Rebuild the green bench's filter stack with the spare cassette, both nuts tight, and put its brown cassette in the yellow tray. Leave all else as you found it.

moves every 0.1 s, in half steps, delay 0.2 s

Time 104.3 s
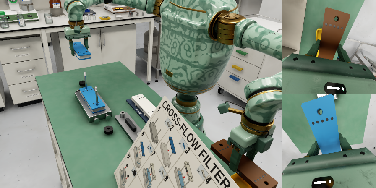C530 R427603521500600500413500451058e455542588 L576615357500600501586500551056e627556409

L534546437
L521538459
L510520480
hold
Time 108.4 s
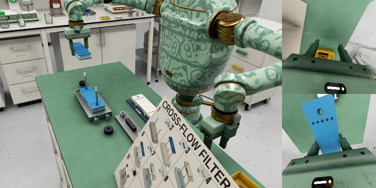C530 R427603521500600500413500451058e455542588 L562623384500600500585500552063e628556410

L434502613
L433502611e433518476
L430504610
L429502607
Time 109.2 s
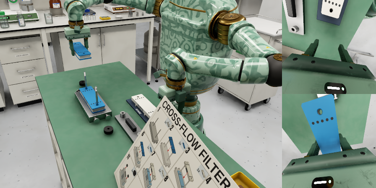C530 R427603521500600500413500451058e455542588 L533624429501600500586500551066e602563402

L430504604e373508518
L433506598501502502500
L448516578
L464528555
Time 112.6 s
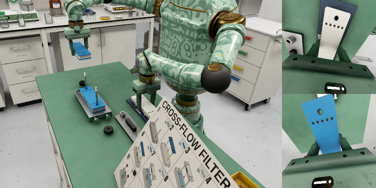C530 R427603521500600500413500451058e455542588 L511638459500600500587500549056e563575410

L483428501
L464422504
L435424507
L410430507
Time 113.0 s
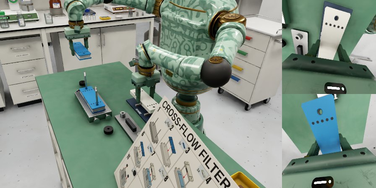C530 R427603521500600500413500451058e455542588 L508627459500600500587500549056e561569409

L399436510
L396434509
L399440510e432472552
L399446510e432478561
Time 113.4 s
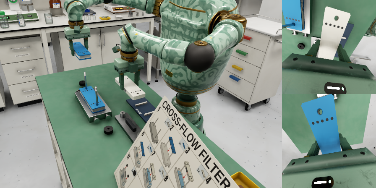C530 R427603521500600500413500451058e455542588 L490613461501600501587499549056e548560415

L399462510
L398474508
L401490507
L408498506
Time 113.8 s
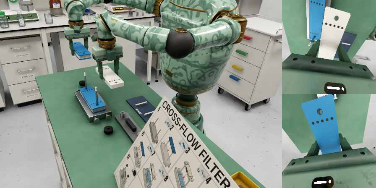C530 R427603521500600500413500451058e455542588 L469603463501600501587499549056e534554428

L434508505
L460510504
L482508500
L495504498498500501500
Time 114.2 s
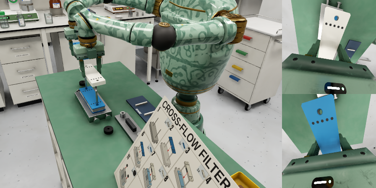C530 R427604521500600500413500451058e455542588 L452603464501600501587499549056e522554445

hold
hold
hold
L502500499
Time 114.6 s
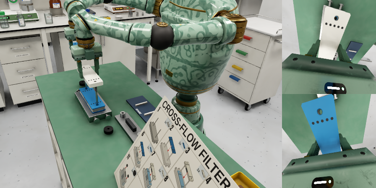C530 R427603521500600500413500451058e455542588 L451604464500600500587500549056e521555448

L502504499
L502508499
L503510501
L503510501
L503510501
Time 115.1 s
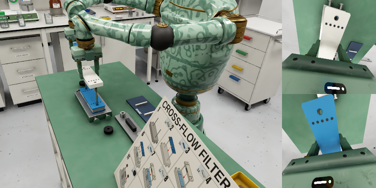C530 R427603521500600500413500451058e455542588 L451605464500600500587500549056e521556448

L502508499
L500508500
L500506500
hold
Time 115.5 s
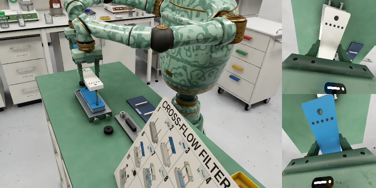C530 R427603521500600500413500451058e455542588 L451608464500600500587500549056e521557448

hold
hold
L502516499
L503532501
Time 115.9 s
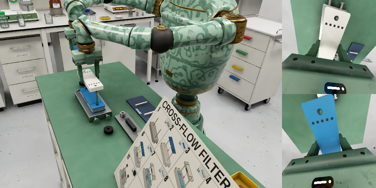C530 R427603521500600500413500451058e455542588 L451609464500600500587499549056e521558448

L503542501
L500540500
L501538502
L501538502
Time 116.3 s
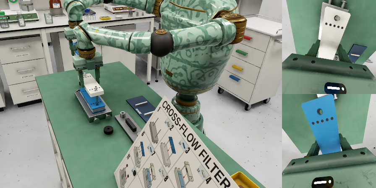C530 R427604521500600500413500451058e455542588 L451615464500600500587499549056e521561448

L501540502
L503536501
L503526501
L500518500
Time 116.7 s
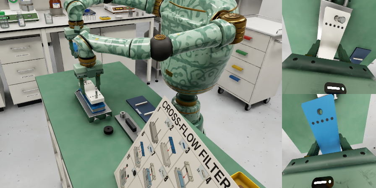C530 R427603521500600500413500451058e455542588 L451624464500600500587500549056e521566449

L500508500
L503502501500500500516
L503500501
hold
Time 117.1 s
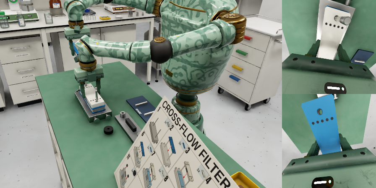C530 R427603521500600500413500451058e455542588 L451628464500600500587500549056e521568450

hold
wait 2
L500470500
L500438500
L502416499
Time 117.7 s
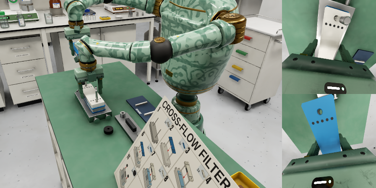C530 R427603521500600500413500451058e455542588 L451628464500600500587500549072e522569450

R504496498 L505410497498500501497
R511498477 L517416485
R523500450 L535428470500500500494
R533502425 L561456447e547472418
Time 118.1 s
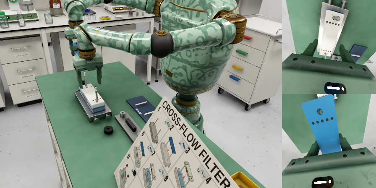C530 R427603521500600500413500451058e455542588 L451613464500600500587500549069e521561447

R540500411 L582484430502500499494
R541500403 L594498422
R541500403 L596502422501500497494
R541502405 L595502424
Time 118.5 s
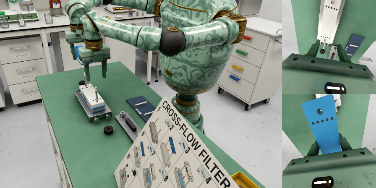C530 R433604507500600501413501451058e455542576 L462603455499600500587501549057e531555432

R541502405 L593504425501500497495
R541502405 L589520427
R541502405 L583542432
R536502412 L565572450
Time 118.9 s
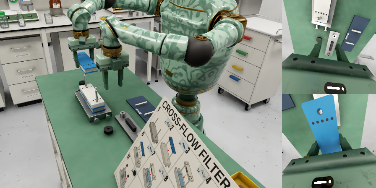C530 R441605487500600501413500451058e459544557 L481603439499600500587501549046e549556415

R529502426 L543594469
R519508451 L525598484
R510514475 L515584491
R505510491 L509564496
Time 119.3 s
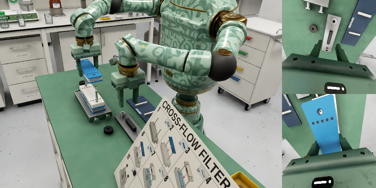C530 R449606469500600500413500451058e469546539 L494617428500600500587500549046e563564408

L504544498
L501522502
L501508502
hold
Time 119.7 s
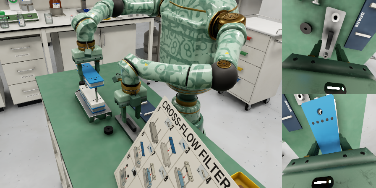C530 R451608465500600500413500451058e471548535 L496631426500600500587500549046e566572408

hold
hold
R501500502 L501500502
R501504502 L501504502
R500508500 L501508502
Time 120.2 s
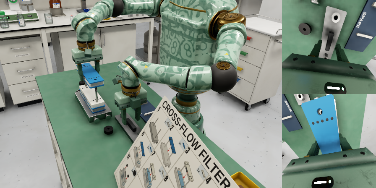C530 R451608465500600500413500451058e471548535 L496632426500600500587500549046e566573408

R500510500 L501510502
R501510502 L501510502
R501510502 L503510501
R501508502 L503510501
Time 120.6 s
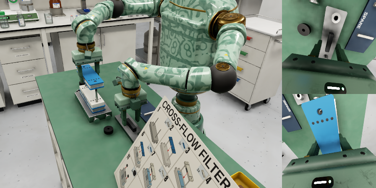C530 R450610465500600500413500451058e471549535 L496634426500600500587500549046e566574408

R502508499 L502510499
R502508499 L501510502
R501510502 L501508502
R501510502 L501510502
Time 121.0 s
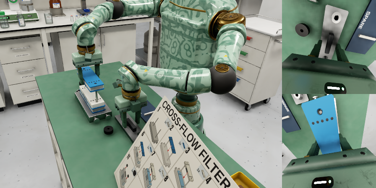C530 R450613465500600500413500451058e471550535 L496637426500600500587500549046e566575409

R501510502 L500508500
R502508499
R500508500 L503502501500500500460
R501508502 L503500501500500500460
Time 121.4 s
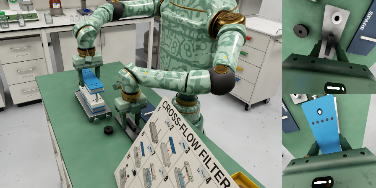C530 R450615465500600500413500451058e471552535 L496639426500600500587500549046e566576409

R501510502 L501500502500500500466
R501510502
R502508499
R502508499 L500498500
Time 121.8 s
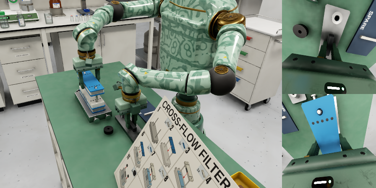C530 R450618465500600500413500451058e471553535 L496639426500600500587500549016e566576409

R501510502
R501510502
R500510500
R500508500
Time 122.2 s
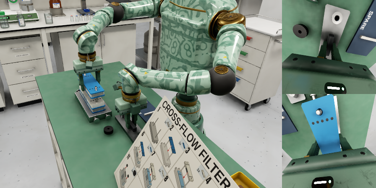C530 R450620465500600500413500451058e471555534 L496639426500600500587500549016e566576409

R501508502
R501510502
R500510500
R500510500
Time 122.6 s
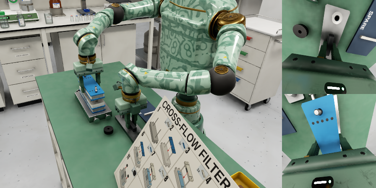C530 R450623465500600500413500451058e472556534 L496639426500600500587500549016e566576409

R500508500
R501508502
R501508502
R500510500
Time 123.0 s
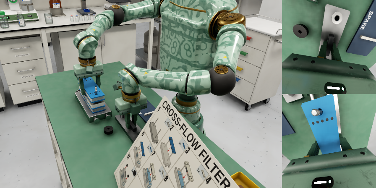C530 R450625465500600500413500451058e472558534 L496639426500600500587500549016e566576409

R500510500
R500508500
R501504502
hold
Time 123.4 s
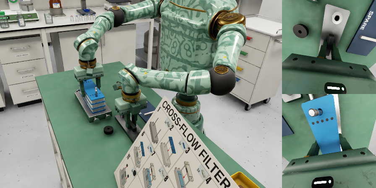C530 R450628465500600500413500451058e472559534 L496639426500600500587500549016e566576409

hold
R500500500500500500514
R500498500
hold
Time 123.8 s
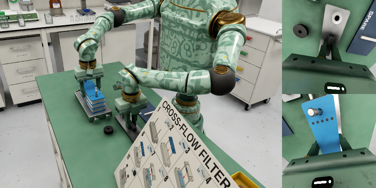C530 R450628465500600500413500451059e472560534 L496639426500600500587500549016e566576409

hold
L501490502
L501468502
R503488501 L500440500
R504460503 L498412501
